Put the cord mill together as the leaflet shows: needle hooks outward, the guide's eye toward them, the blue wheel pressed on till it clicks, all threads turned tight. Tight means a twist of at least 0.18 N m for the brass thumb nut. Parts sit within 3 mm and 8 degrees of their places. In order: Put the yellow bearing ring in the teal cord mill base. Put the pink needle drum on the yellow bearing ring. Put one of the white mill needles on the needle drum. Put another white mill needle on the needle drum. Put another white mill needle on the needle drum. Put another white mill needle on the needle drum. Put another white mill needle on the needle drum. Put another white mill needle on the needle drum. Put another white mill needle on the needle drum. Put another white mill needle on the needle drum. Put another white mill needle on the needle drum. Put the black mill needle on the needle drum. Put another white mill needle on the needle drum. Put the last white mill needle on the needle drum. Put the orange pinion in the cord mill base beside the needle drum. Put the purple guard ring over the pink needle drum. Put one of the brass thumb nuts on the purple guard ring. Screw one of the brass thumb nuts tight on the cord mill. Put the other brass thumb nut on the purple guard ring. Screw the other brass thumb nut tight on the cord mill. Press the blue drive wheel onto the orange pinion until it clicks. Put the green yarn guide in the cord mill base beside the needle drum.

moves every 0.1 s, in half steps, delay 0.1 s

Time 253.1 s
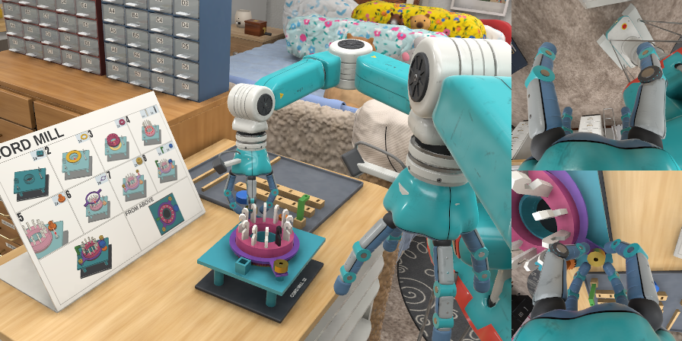C526 R509638485506598484473517595033t500477623i523500623m500523623r477500623e559576543 L549585361501600500490500600126t500573623i573500623m500427623r427500623e559546291

R499496498495390519500
R502498499497390519500
R503498501497390519500
R503498501494390517500
R502498499494388517500
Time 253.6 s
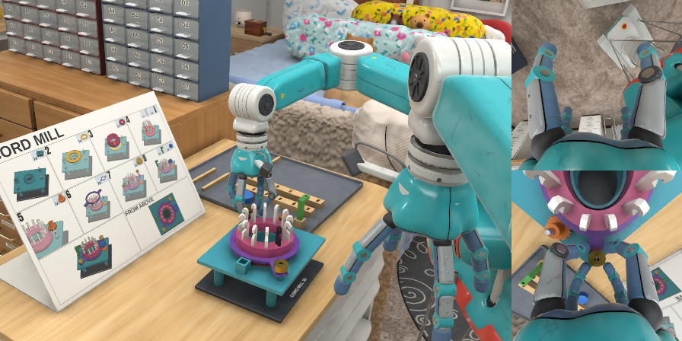C526 R509638485505599484403509524033t500477623i523500623m500523623r477500623e559578543 L549585361501600500490500600126t500573623i573500623m500427623r427500623e559545291

R500498500497390519500e500498500
R500498500496402517500
R502496499497418514500
R503498501499450507500
R502498499499482503500
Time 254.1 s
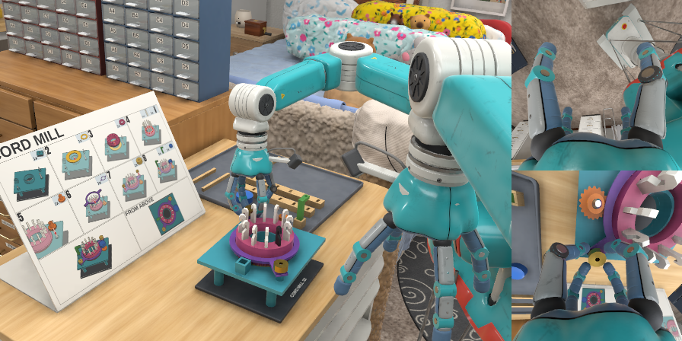C526 R509638485505599484415496447033t500477623i523500623m500523623r477500623e559578543 L549585361501600500490500600126t500573623i573500623m500427623r427500623e559545291

R502498499
hold
hold
hold
R500496500500504500500t500505500i495500500m500495500r505500500
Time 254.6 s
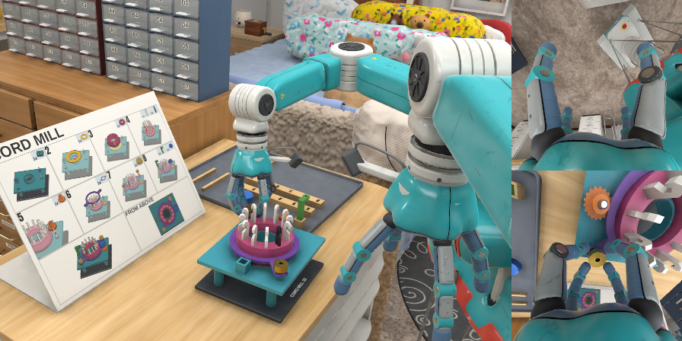C526 R509638485505598483416495446033t500477623i523500623m500523623r477500623e559578543 L549585361501600500490500600126t500573623i573500623m500427623r427500623e559545291

R500496500502508499500
R502496499502510499500t500505500i495500500m500495500
R502498499499514498500t500505500i494500500m500494500r505500500
R503498501500532496500t500505500i494500500m500494500r505500500
R503498501503556490500t500500499i499500500m500494500r505500500
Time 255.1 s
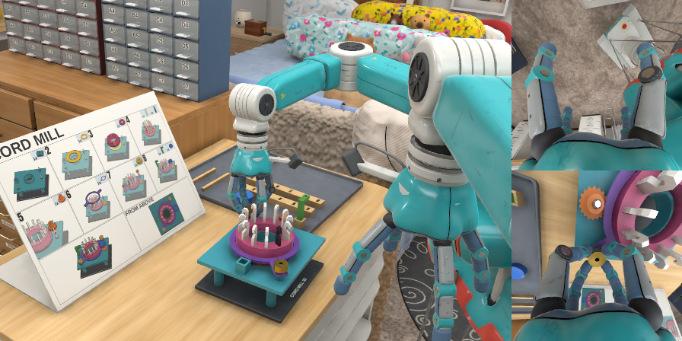C526 R509638485504599484409497460021t500483624i518500624m500518624r482500624e559578543 L549585361500600500490500600126t500573623i573500623m500427623r427500623e559545291

R502498499503582486500t500504498i494500497m500495497r504500498
R502498499504600483500t500508496i488500494m500489494r510500495
R502498499503608481500t500512495i484500492m500485492r514500492
R502498499503610481500t500509496i487500494m500488494r511500494e497490499
R502498499506610483500
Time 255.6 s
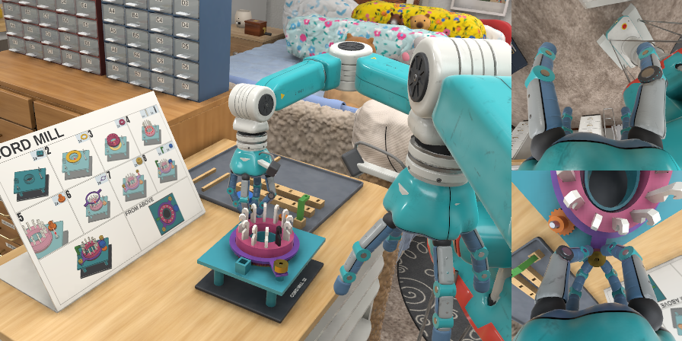C526 R509638485505598484413513547019t500484623i517500623m500516623r484500623e559577543 L549585361501600500490500600126t500573623i573500623m500427623r427500623e559545291

R502496499506610483500
R503496501503610481500
R503498501503610481500
R502498499505610481500
R502498499505610481500t500510495i487500494m500487494r513500494
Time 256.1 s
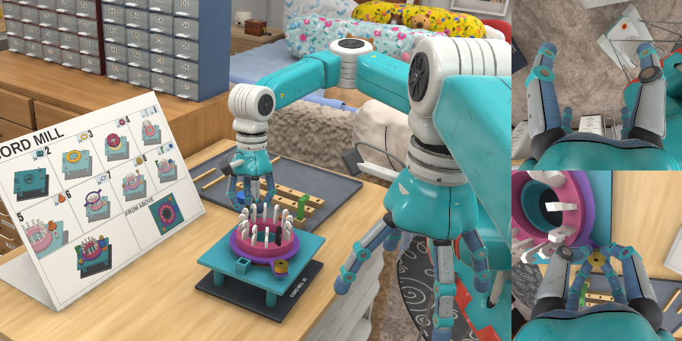C526 R509638485506599484498516599019t500483624i516500623m500516623r483500623e558576543 L549585361501600500490500600126t500573623i573500623m500427623r427500623e559546291

R503498501503610481500t500511495r514500493
R503498501503610481500
R502498499503610481500t500512494i486500494m500486493r515500492e499490503
R502498499505610481500i485500493m500484492r517500491
R502498499505610481500
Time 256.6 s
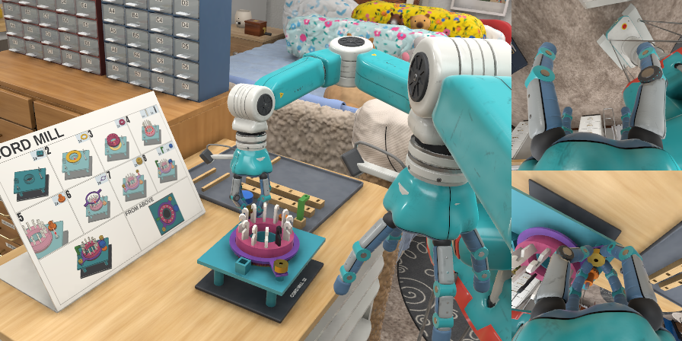C526 R509638485506598483585504552019t500484623i516500622m500516623r483500623e558574543 L549585361500600500490500600126t500573623i573500623m500427623r427500623e559545291

R502498499503610481500
R502498499504610483500
R502498499503610481500
R502498499503610481500
R502498499503610481500
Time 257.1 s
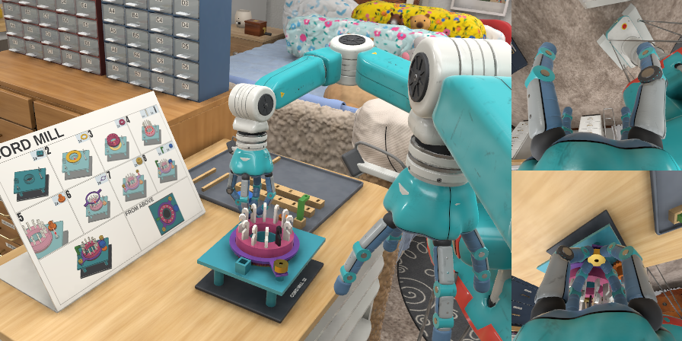C526 R509638485505598483588488454019t500485623i516500622m500517623r483500623e559574543 L549585361501600500490500600126t500573623i573500623m500427623r427500623e559546291

R502498499503610481500
R502498499503610481500e499492498
R502498499503610481500m499482490
R502498499503608481500
R502498499502600484500
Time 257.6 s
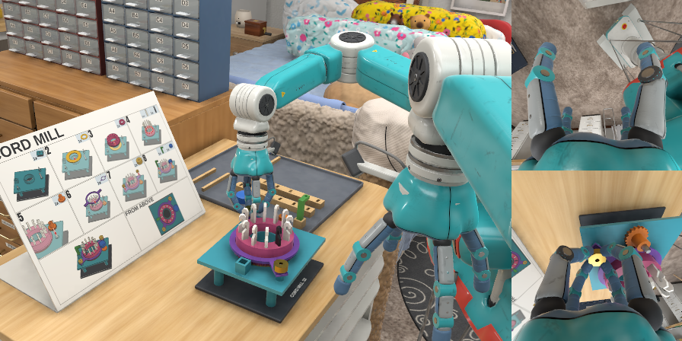C526 R509638485504599484503483401019t500485623i516500623m500517623r484500623e559572543 L549585361500600500490500600126t500573623i573500623m500427623r427500623e559545291

R502498499503584486500t500509496i487500494m499485492r514500493
R502498499501548491500t500508496i488500495m499486493r512500494
R502498499499516496500t500507497i489500495m499487494r511500495
Rt500508496i488500494m499486493r512500494
Rt500509496i486500493m499485492r513500494
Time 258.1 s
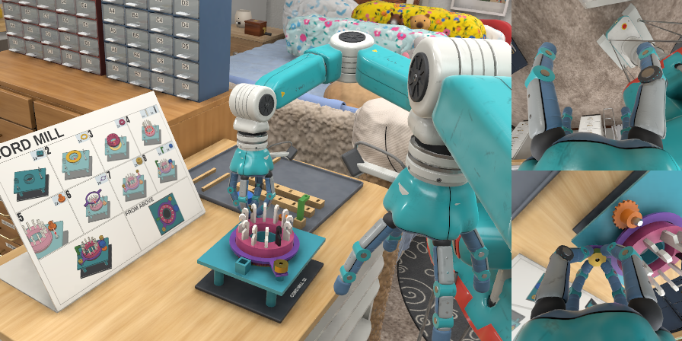C526 R509638485505599484464486408019t500484623i517500623m500517623r484500622e559572543 L549585361501600500490500600126t500573623i573500623m500427623r427500623e559545291

Rt500508497i489500495m499488494r511500495
R502498499500496500500t500503499i496500498m500496498r504500498
R502498499499488503500t500499500i501500500m500501500r499500500
R502498499498468505500t500498500i502500500m500502500r498500500
R502498499497444510500t500497500i503500500m500503500r497500500
R500498500495418515500t500496500i505500500m500504500r496500500
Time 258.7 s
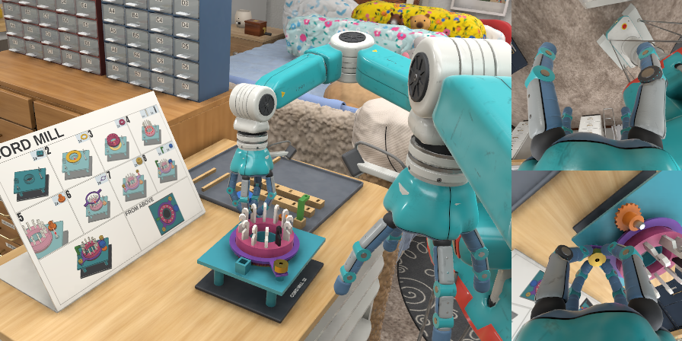C526 R509638485505599484481485403023t500482623i518500624m500519624r481500623e559573543 L549585361501600500490500600126t500573623i573500623m500427623r427500623e559545291

R500498500496398517500t500494500i505500500m500505500r495500500e500500500
R501498502496390517500t500495500m500503500
R502498499495390519500t500497500
R502498499495390519500t500499500
R503496501497390519500t500501500
